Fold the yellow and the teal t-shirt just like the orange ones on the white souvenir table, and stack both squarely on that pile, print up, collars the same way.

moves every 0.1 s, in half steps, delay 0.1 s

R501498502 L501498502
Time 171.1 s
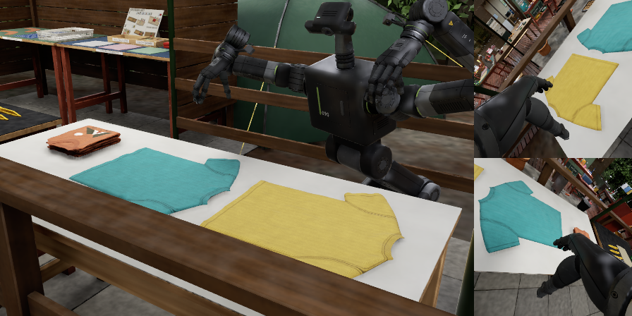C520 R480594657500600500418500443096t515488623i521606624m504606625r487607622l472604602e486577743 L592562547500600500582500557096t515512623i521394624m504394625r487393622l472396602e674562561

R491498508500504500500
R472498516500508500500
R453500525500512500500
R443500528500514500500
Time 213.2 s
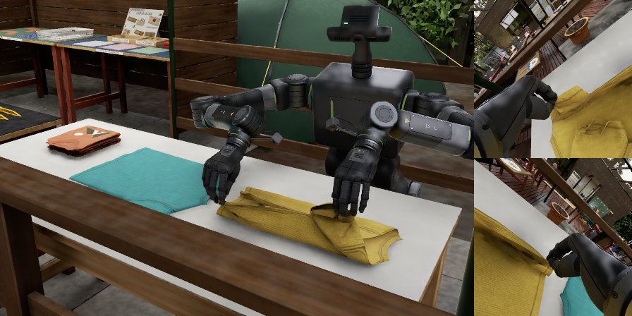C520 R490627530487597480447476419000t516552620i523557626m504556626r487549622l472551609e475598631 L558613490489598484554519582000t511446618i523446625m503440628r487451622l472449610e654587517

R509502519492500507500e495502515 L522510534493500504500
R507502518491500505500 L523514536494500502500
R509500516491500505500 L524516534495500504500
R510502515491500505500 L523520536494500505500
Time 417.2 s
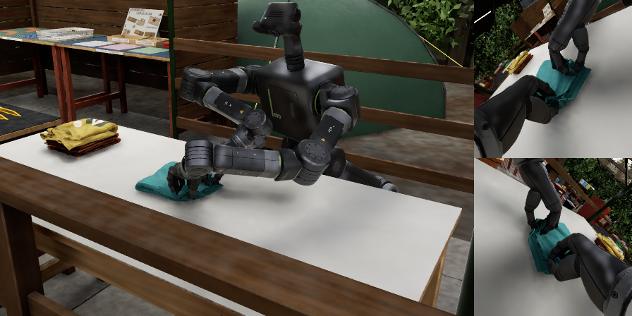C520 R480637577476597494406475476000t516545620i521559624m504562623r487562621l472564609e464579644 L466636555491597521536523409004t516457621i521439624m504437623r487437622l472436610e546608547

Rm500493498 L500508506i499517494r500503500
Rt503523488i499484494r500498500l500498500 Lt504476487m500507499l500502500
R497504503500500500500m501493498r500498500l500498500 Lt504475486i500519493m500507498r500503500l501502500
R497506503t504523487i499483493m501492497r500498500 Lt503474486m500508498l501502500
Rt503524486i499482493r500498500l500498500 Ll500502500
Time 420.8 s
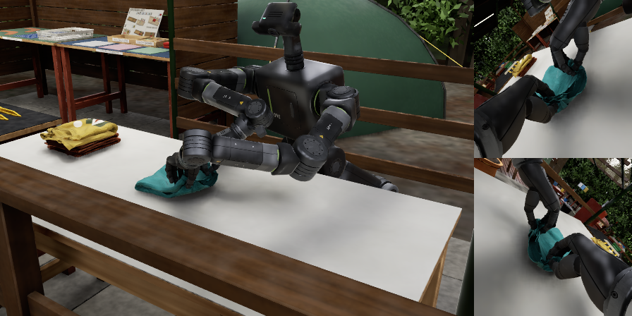C520 R480628578475597494407474475000t515548620i524556625m504560625r487554622l472555609e463577646 L465628555492597523536524410002t515456621i519438625m505440624r487443621l472441609e544604547

hold
Rm501488495
hold
Ri504479491
hold
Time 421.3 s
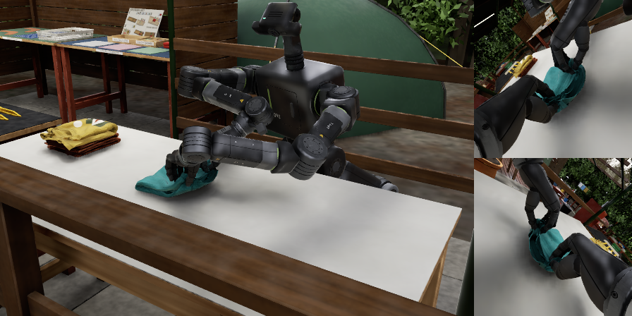C520 R480627578475597494407474476000t511549620i517559625m503561626r487554622l472555609e463577646 L465627555492597523536524410002t515456621i519438625m505440624r487443621l472442609e544604547

Rt509525486i504479491
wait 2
Rr500499500l501499500
hold
Rm501486494
R500498503
R500494503 L500494503
R500488503 L498488504
R498482504500502500500 L497482505
R498480507500504500500 L495478507
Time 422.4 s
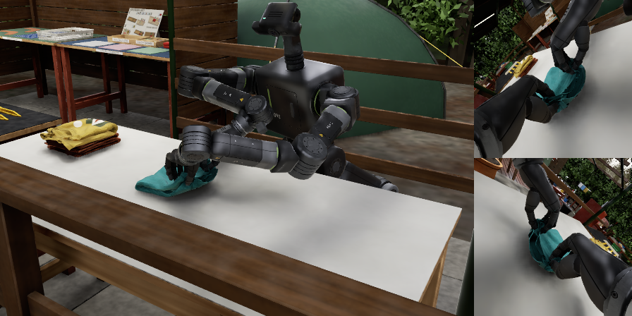C520 R480626578475597494407474476000t511549620i517559625m503561626r487554622l473555609e463576646 L465626556492597523536524410002t515456621i519438625m505440624r487443621l472442609e544603547

R498478507 L495476507500502500500
R498476507499502498500 L495476507
R497474508 L495474507501500502500
R495472510500502500500 L494472508501500502500
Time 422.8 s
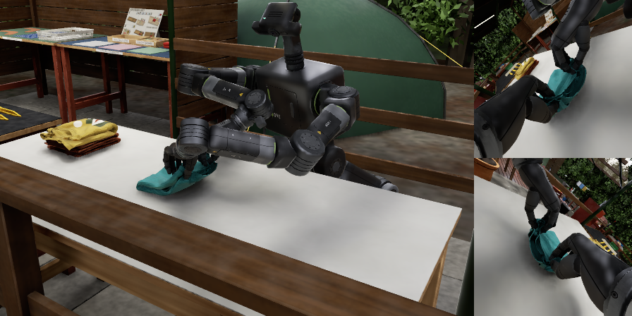C520 R479621579475597494406475478000t511549620i517559625m503561626r487554622l473555609e463574647 L464621556491597523535525410002t515456621i519438625m505440624r487443621l472442609e542601548

R492470509e498470510 L494468508
R491468511e500454513 L494468508
R492466512e499458514 L494466508
R493466514e495472515 L494466508
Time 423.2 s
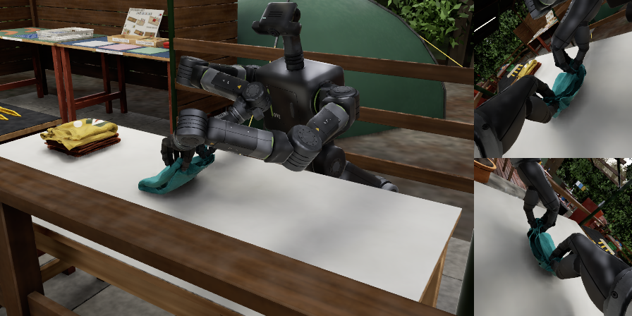C520 R478616581475597494406474478000t511549620i517559625m503561626r487554622l473555609e463569648 L462616557491597524534525410002t515456621i519438625m505440624r487443621l472442609e540598548

R492466515502498499500 L495466510500496500500
R487464516500496500500e487472525 L495464510500492500500
R489466518500492500500e489462528 L496466511500490500500
R486466517500490500500e490450535 L496464511500488500500
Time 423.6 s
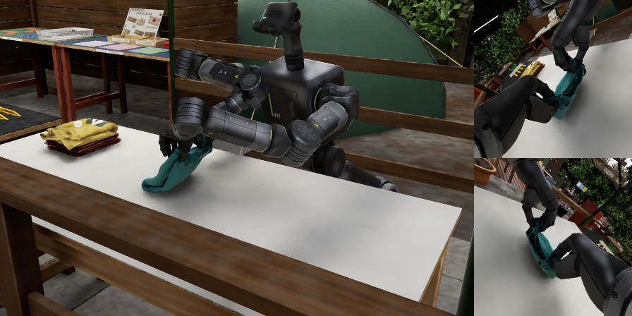C520 R476609583475597494406474476000t511549620i517559625m503561626r487554622l473555609e461563652 L461609559491597524537525411002t515456621i519438625m505440624r487443621l472442609e539595549

R486466520500488500500e493448541 L499464511498486501500
R484466522500486500500e488456542 L499466511498484501500
R486468520500486500500 L499470511500484500500
R484470519500486500500 L499472511500484500500t505473485
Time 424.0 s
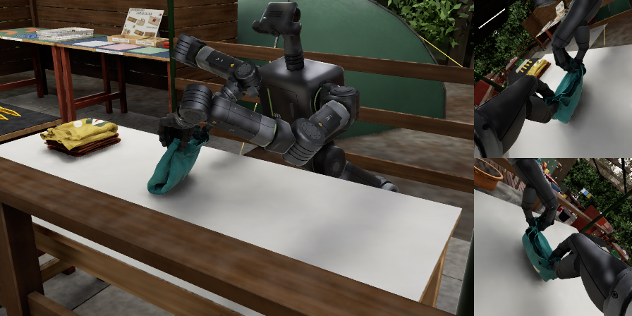C520 R473603587476597492409474468000t511549620i517559625m503561626r487554622l473555609e459553660 L461603561488597522546525415002t515456621i519438625m505439624r487443621l472442609e541593547

R484472519500488500500 L498472510500484500500
R487474519500488500500 L499474508500486500500
R493480514500492500500 L501480507500490500500m500509497
hold
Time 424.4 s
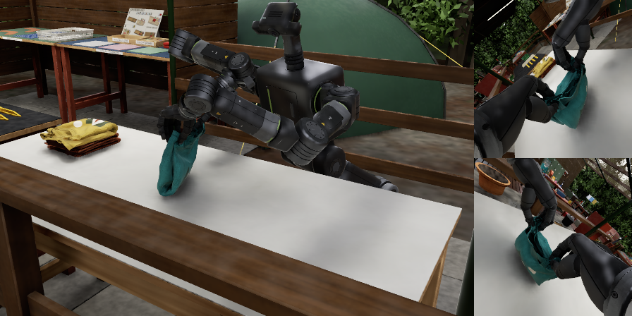C520 R470598590477597489412474460000t511549620i517559625m503561626r487554622l473555609e455550668 L460598562486597521555525420002t515456621i519438625m505439624r487443621l472442609e544592545

Lr500501500
Li501521492
L500498503
Lt505472484
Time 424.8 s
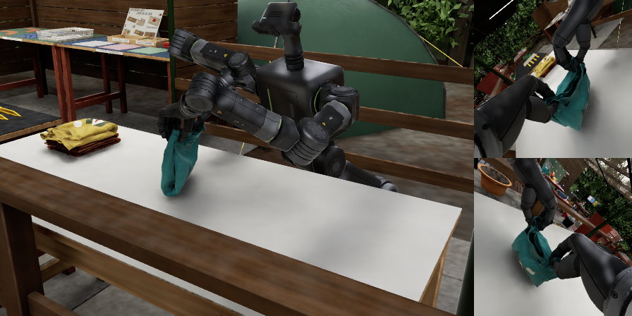C520 R470598590477597490412474459000t511549620i517559625m503561627r487554622l473555609e455550668 L460598562486597521555525421002t515456621i520439625m504439625r487443621l472442609e544592545

Lm500510496r500501500l500501500
Li500521492
R500498503
hold
Lt504471484r501501500
hold
R498494507500498500500 L501494504500498500500i497521492r500502500
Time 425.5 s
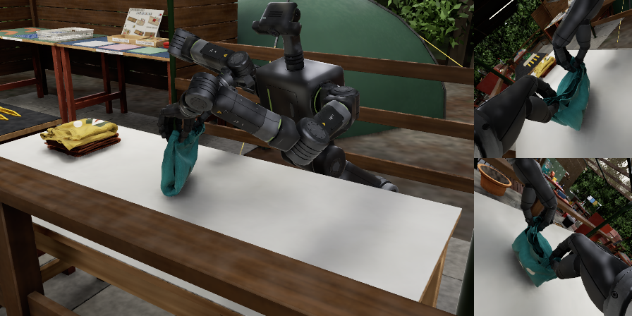C520 R470598590477597490412474460000t511549620i517559625m503561627r487554622l473555609e455550668 L460598562486597521555525421002t516457622i523439625m504440625r487444622l472443609e544592545

R495488510500494500500 L501486507500494500500
R491480513499490498500 L502480509500490500500t504470483i498522491l500501500
R490476516499488498500 L502476511500488500500m501510496e510488494
R489474518500488500500 L503474513500488500500
